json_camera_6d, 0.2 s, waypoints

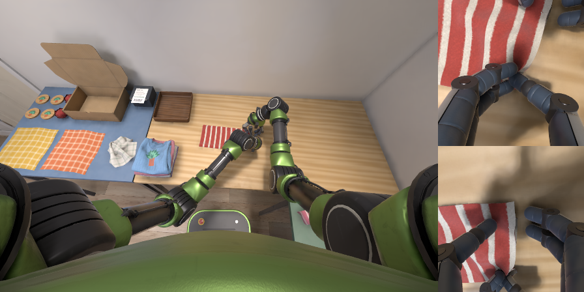R 188 -80 950, -5 48 88, 99 14 -2, 32, tips 0 -25 145, 12 23 147, -12 24 146. L 154 -2 903, -3 9 100, 100 1 3, 0, tips 0 6 145, 12 -1 146, -12 -2 146. Base. Head 0 63. Camera 829, 0 -45 -89
{"right": {"position": [0.188, -0.080, 0.950], "rotation": [0.131, -0.868, 0.479, 0.990, 0.137, -0.023], "gripper": 0.032, "thumb": [0.000, -0.025, 0.145], "index": [0.012, 0.023, 0.147], "middle": [-0.012, 0.024, 0.146]}, "left": {"position": [0.154, -0.002, 0.903], "rotation": [0.007, -0.996, 0.092, 0.999, 0.010, 0.032], "gripper": 0.000, "thumb": [0.000, 0.006, 0.145], "index": [0.012, -0.001, 0.146], "middle": [-0.012, -0.002, 0.146]}, "base": [0.000, 0.000, 0.000], "head": [0.001, 1.099]}

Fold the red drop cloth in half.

{"right": {"position": [0.189, -0.081, 0.947], "rotation": [0.130, -0.866, 0.483, 0.990, 0.138, -0.019], "gripper": 0.033, "thumb": [0.000, -0.025, 0.145], "index": [0.012, 0.026, 0.148], "middle": [-0.012, 0.024, 0.147]}, "left": {"position": [0.155, -0.006, 0.901], "rotation": [0.007, -0.997, 0.080, 0.999, 0.010, 0.033], "gripper": 0.000, "thumb": [0.000, -0.023, 0.126], "index": [0.012, 0.022, 0.132], "middle": [-0.012, 0.020, 0.133]}, "base": [0.000, 0.000, 0.000], "head": [0.001, 1.099]}
